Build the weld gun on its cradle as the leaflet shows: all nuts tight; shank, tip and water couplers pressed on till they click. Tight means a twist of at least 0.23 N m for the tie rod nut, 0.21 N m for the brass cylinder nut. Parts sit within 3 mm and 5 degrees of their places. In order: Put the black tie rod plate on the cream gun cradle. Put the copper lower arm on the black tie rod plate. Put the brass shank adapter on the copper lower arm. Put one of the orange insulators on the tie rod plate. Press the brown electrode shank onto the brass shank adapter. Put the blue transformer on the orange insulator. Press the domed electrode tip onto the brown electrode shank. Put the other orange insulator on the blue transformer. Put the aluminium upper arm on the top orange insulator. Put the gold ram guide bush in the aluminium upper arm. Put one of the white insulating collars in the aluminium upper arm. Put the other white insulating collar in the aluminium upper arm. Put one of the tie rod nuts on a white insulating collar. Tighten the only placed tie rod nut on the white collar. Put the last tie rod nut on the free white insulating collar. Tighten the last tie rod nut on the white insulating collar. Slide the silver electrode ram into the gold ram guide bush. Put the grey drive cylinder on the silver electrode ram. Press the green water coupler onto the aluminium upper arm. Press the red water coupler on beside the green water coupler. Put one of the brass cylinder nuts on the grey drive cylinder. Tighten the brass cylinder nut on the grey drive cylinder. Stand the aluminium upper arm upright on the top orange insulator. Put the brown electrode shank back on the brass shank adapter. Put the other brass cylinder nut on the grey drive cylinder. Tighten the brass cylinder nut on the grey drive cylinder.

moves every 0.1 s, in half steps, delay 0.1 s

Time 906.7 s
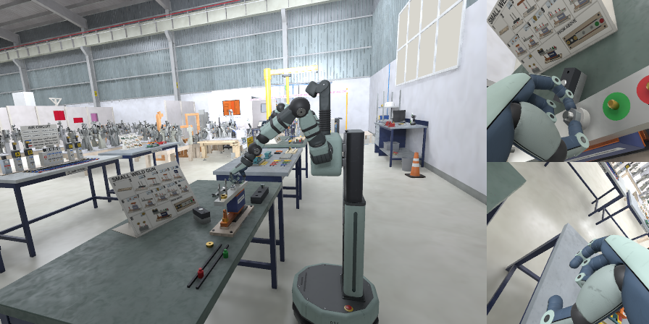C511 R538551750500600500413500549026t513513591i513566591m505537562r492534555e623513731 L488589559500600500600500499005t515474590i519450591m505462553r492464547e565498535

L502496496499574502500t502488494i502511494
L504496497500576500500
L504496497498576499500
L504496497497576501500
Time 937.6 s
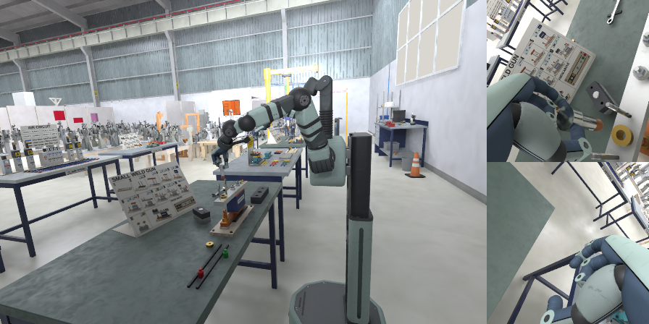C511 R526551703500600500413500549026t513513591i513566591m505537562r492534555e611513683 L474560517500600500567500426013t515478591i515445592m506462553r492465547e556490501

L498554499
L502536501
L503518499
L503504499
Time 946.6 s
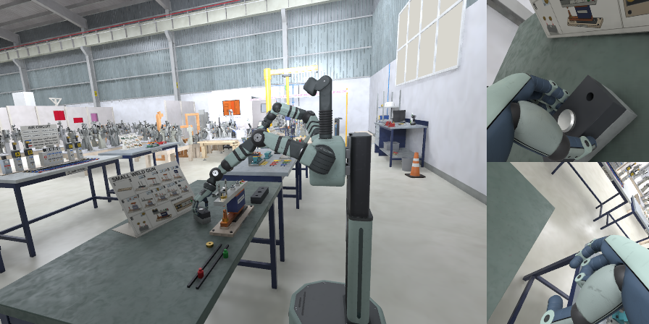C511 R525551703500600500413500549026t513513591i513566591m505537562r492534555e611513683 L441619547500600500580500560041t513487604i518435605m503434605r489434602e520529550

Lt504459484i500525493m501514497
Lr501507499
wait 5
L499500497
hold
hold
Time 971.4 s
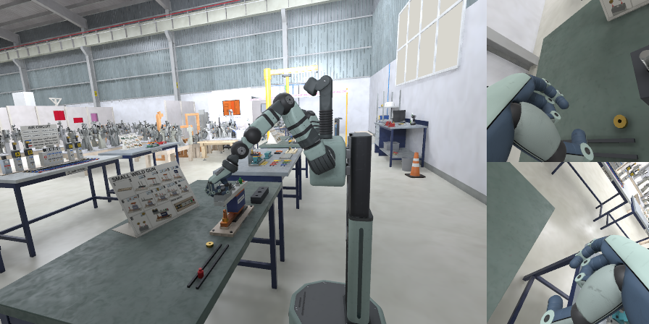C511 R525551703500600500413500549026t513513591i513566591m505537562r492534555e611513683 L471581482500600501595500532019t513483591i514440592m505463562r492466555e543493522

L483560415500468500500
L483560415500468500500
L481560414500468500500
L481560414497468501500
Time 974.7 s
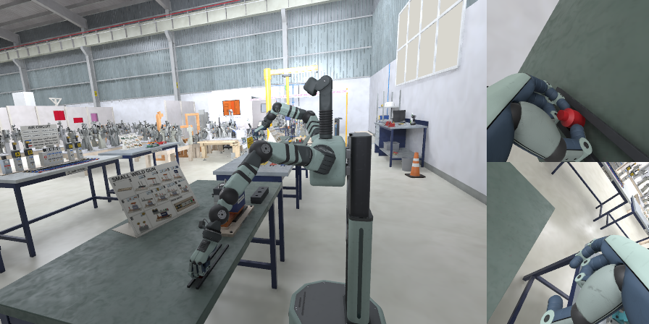C511 R525551702500600500413500549026t513513591i513566591m505537562r492534555e611513683 L460628433500600500555500584011t514477591i514445592m505463562r492466555e517537494

Lt500498500i501505500
Lt500500499i500501499
Lt500498498i500503498m500500499r500500499
Lt501495497i501505497m500500497r500500497
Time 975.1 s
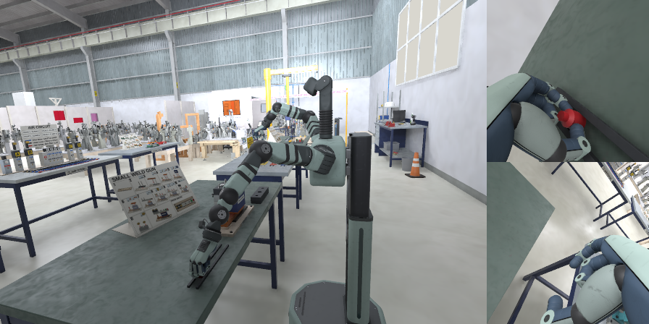C511 R525551702500600500413500549026t513513591i513566591m505537562r492534555e611513683 L460628433500600500555500584009t514477591i515448592m505463562r492466555e517537494

hold
Lt500494498i501507497m500500497r500500498
Lt500494498m500500497r500500498
L502496501r500500498
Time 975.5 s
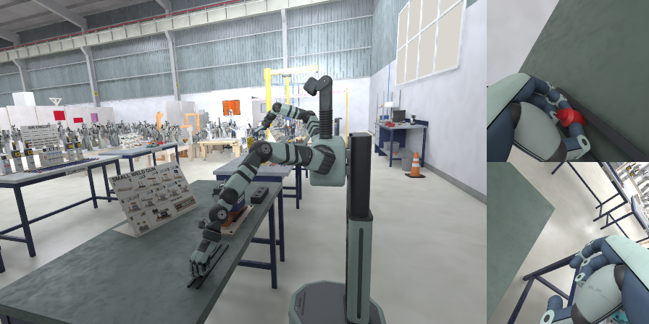C511 R525551702500600500413500549026t513513591i513566591m505537562r492534555e611513683 L460628433500600500555500584007t515475590i515449592m505463559r492466552e517537494

L502488501m500500497r500500498
L503476499
L504466502m500500498r500500498
L506458505m500500498
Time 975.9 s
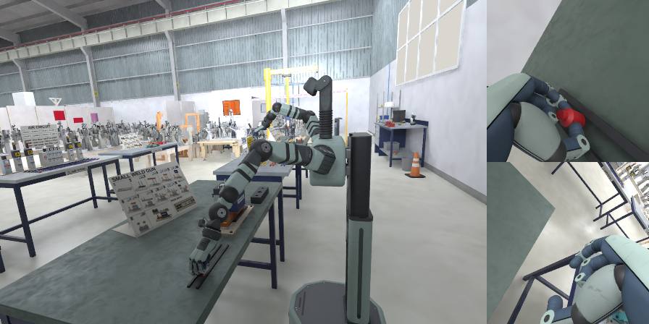C511 R525551702500600500413500549026t513513591i513566591m505537562r492534555e611513683 L460626433500600500555500584007t514475590i515449592m505463556r492466550e517535494

L511450517500506500500
L520446531500514500500m500499498r500499498
L532444552500524500500
L540444570500530500500
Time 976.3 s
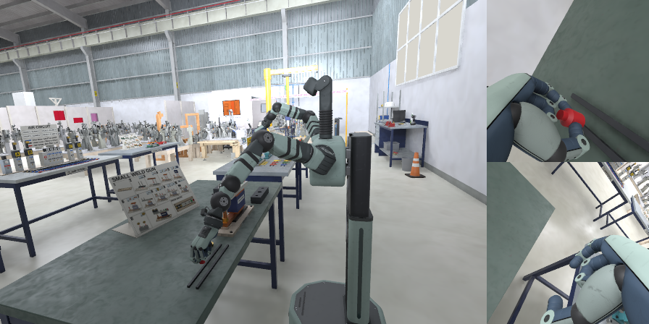C511 R525551702500600500413500549026t513513591i513566591m505537562r492534555e611513683 L462616437500600500559500581007t514475590i515449592m505463553r492466548e520525497

L545444579500534500500
L543444583500536500500
L541444582500536500500
L538444583500536500500
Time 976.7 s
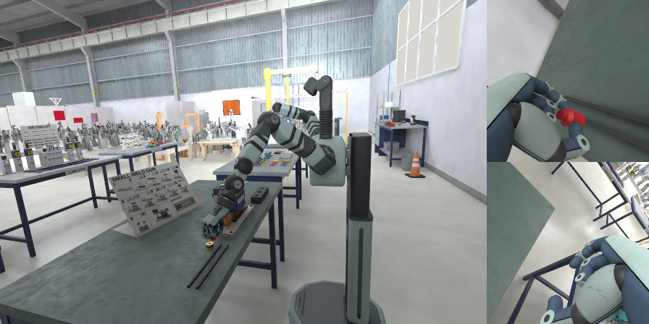C511 R525551703500600500413500549026t513513591i513566591m505537562r492534555e611513683 L470604454500600500577501563007t514475590i515449592m505462553r492465547e528508506

L536444582501536498500
L536442584501536498500
L534442583500536500500
L531444584500536500500
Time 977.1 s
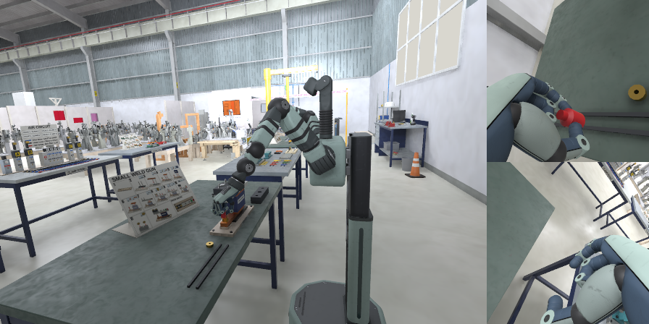C511 R525551703500600500413500549026t513513591i513566591m505537562r492534555e611513683 L478591472500600500592500540007t514475590i515449592m505462553r492465547e540495515

L531444584501536498500e550472555
L530444585501536498500e537484576
L527448588500538500500e534492574
L525456592500538500500e540490552
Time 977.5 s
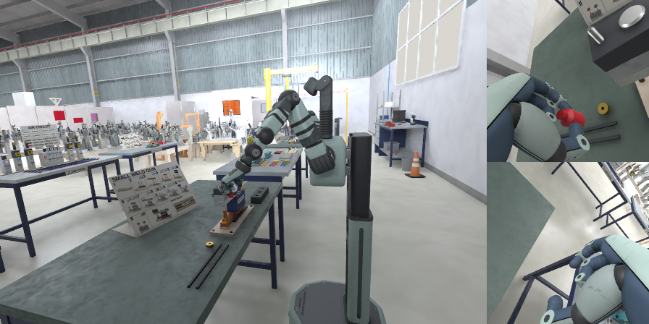C511 R526550703500600500413500549026t513513591i513566591m505537562r492534555e611513683 L485579491500600499599500514007t514475590i515449592m505462553r492465547e552489528

L525470596503540499500e542490537
L524484598503542499500
L521492599500542500500
L517494601500542500500
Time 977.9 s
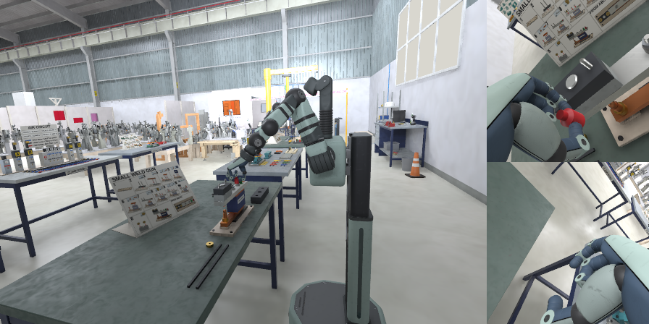C511 R526551703500600500413500549026t513513591i513566591m505537562r492534555e611513683 L490572513500600500599500483007t514475590i515449592m505462553r492465547e561487538

L516500605501544498500
L515502602501544498500e512502515
L510504602500542500500
L509504601502542501500
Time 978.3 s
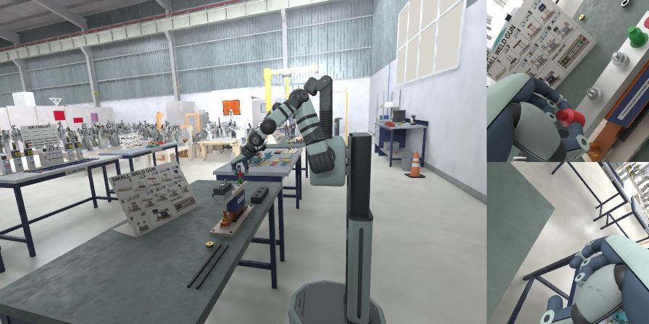C511 R525551703500600500413500549026t513513591i513566591m505537562r492534555e611513683 L493572536500600499588499452007t514475590i515449592m505462553r492465547e566487544

L508504603502542501500e496500500
L504504601500542500500e491498486
L500506599500540500500e481500484
L500514597500538500500e467504485
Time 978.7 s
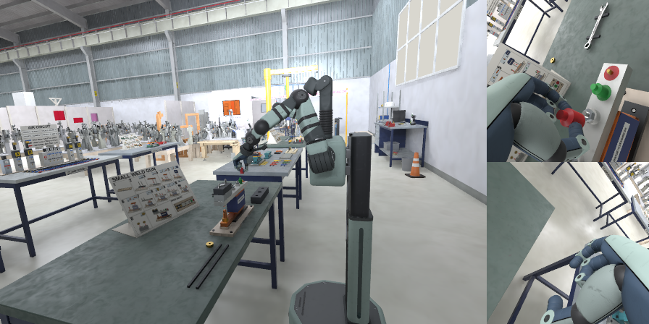C511 R525551703500600500413500549026t513513591i513566591m505537562r492534555e611513683 L494573559500600499568499427007t514475590i515449592m505462553r492465547e566488545

L500526579502532501500e457510491
L498540555502524501500e454516494
L500544536502514501500e456516493
L500540518500508500500e465514498
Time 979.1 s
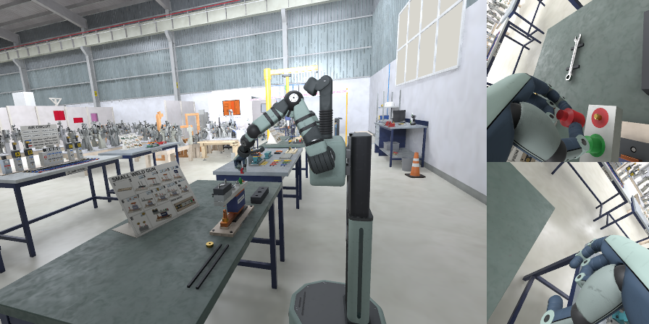C511 R525551703500600500413500549026t513513591i513566591m505537562r492534555e611513683 L494579577500600499548499413007t514475590i515449592m505462553r492465547e558490543

L502524505e479510502
Le492506503
L504498497502500501500
hold
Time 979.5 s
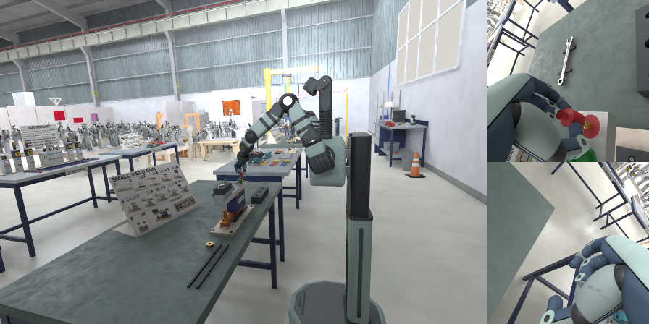C511 R525551703500600500413500549026t513513591i513566591m505537562r492534555e611513683 L494585580500600499545499411007t514475590i515449592m505462553r492465547e553491543

L500500496
L501508494
L501514494
L501514494
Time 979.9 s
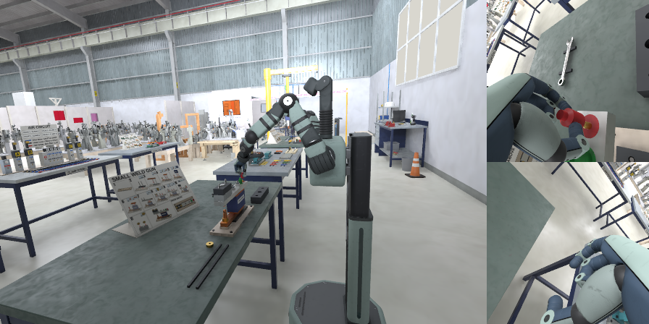C511 R525551703500600500413500549026t513513591i513566591m505537562r492534555e611513683 L494585579500600500545500411007t514475590i515449592m505462553r492465547e553492543

L500512496
L502510496502500501500
L502510496
L502506496
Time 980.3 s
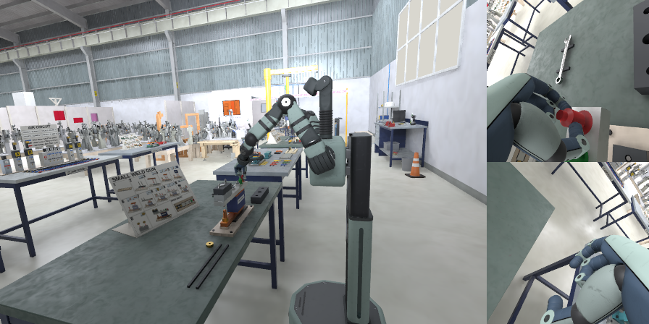C511 R525551703500600500413500549026t513513591i513566591m505537562r492534555e611513683 L494588579500600500545500411007t514475590i515449592m505462553r492465547e551493543

L501502498
hold
hold
hold
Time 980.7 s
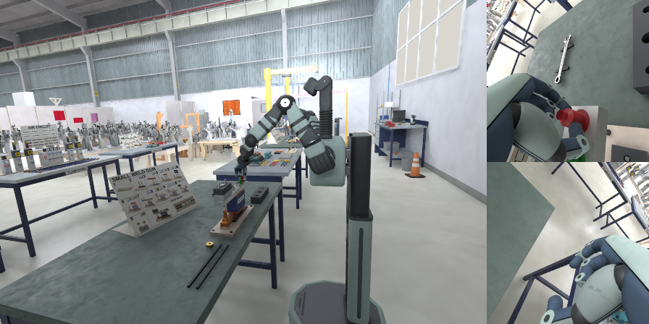C511 R525551703500600500413500549026t513513591i513566591m505537562r492534555e611513683 L494589579500600500545501411007t514475590i515449592m505462553r492465547e550493543

hold
L502498496
L501498494
hold
hold
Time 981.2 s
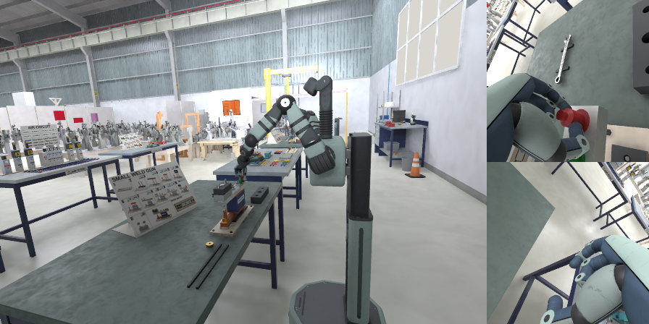C511 R525551703500600500413500549026t513513591i513566591m505537562r492534555e611513683 L494589579500600501545501411007t514475590i515449592m505462553r492465547e551493543

Lt501493497i502510495m500500501r500499500
Lt502485493i503516490r500499501
Lt503478488i505521484
L502500496
